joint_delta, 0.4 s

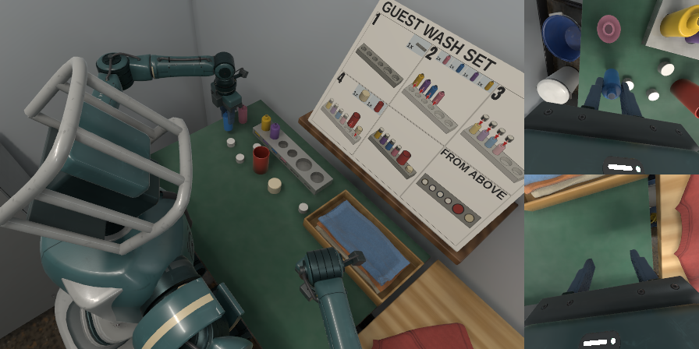R joints 112 78 -108 140 -92 84 -119, 328 -274 122, 17 0 -99, 0 -100 0, 64. L joints 90 59 -92 89 90 -87 30, 497 347 82, 1 -1 -100, 0 -100 1, 30. Torso joints 279. Base. Camera 41 -383 939, 38 45 -81, 79 -61 4

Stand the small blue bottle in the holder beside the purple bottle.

L510471507493503478522495 B500500500
